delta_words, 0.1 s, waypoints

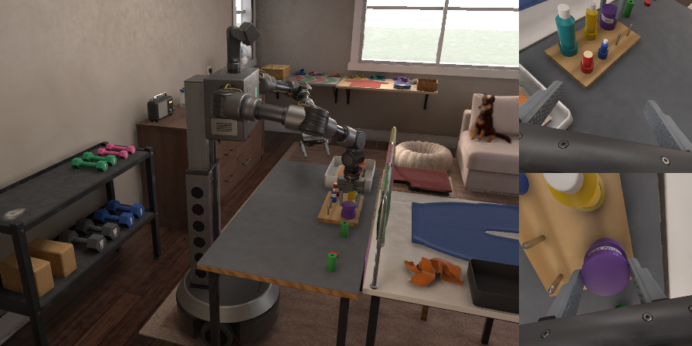R 392 826 1755, 0 100 0, 95 0 -32, 59. L 288 726 2104, 19 63 -75, -97 1 -24, 107. Base. Camera 906, 0 36 93, 100 -1 0

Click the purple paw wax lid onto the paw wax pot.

R down 16 cw 1 close 10 L right 3 down 1 near 1 tipaway 0 B500500500
